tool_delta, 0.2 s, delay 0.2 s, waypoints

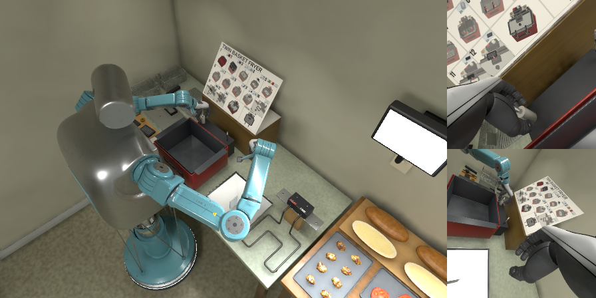R 118 1008 744, 0 100 0, -2 0 100, 24, tips 15 27 125, 22 67 126, 5 66 125. L -120 1182 1156, 0 100 0, -72 0 -70, 34, tips 15 -22 124, 21 -71 125, 4 -71 125. Base. Camera 2139, -1 78 62, 100 1 0

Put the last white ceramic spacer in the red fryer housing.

R500500500500500500501t500501500m499501500 L499499489500500500501t500501500i500500500m500500500 B499500500
